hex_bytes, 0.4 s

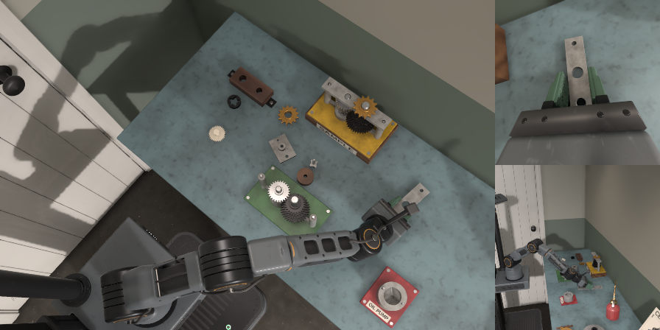R 269 1225 246, 63 57 53, 65 -1 -76, 34. Base. Camera 1251, -9 95 29, 100 10 0

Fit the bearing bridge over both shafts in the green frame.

8528027C8800800800FE9800800800
